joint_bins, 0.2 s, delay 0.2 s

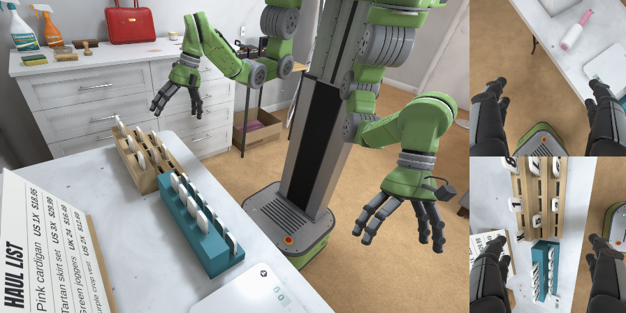R joints -5 -11 87 56 57 -148 -112, 554 -168 235, 33 -3 -94, -94 6 -33, 126, tips 19 -74 147, 18 74 147, -18 74 146, -18 -74 147. L joints 41 -27 76 82 134 129 -128, 421 490 187, 37 31 -88, 74 -67 8, 126, tips 18 74 147, 18 -74 147, -18 -74 147, -18 74 147. Torso joints 620. Base. Camera 895 496 611, -54 -59 -60, -77 64 6

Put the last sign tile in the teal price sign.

done
